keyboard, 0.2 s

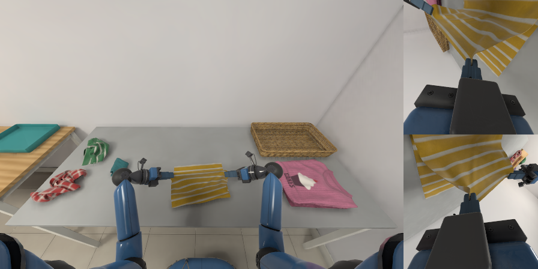R 136 636 390, -79 55 26, -59 -57 -58, 2. L -162 630 378, 75 56 36, -60 80 2, 2. Base. Head 0 42. Camera 1601, 0 67 74, 100 0 0

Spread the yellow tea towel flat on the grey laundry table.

R> a2 f15 w17 k1 l2 x2 L> a1 f16 w17 k2 q1 j1 x2
